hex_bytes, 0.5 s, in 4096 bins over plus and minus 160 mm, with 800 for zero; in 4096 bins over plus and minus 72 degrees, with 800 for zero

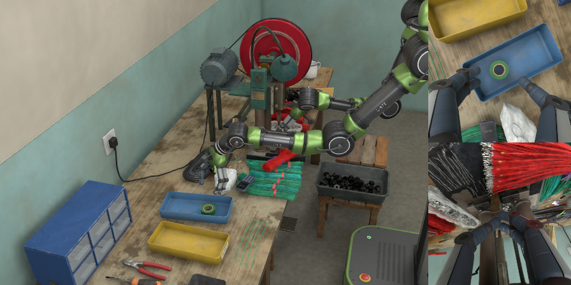R 254 988 1733, -49 83 25, -52 -6 -85, 0, tips 0 -6 145, 12 6 147, -12 5 146. L -80 1001 1341, -28 92 -28, -71 0 70, 65, tips 0 42 145, 12 -40 147, -12 -41 147. Camera 1085, -3 52 85, 100 6 0

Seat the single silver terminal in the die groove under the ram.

7AB81685E800800800FFF80080080080080080080080080080080080080080080079F800800800800800800800800800
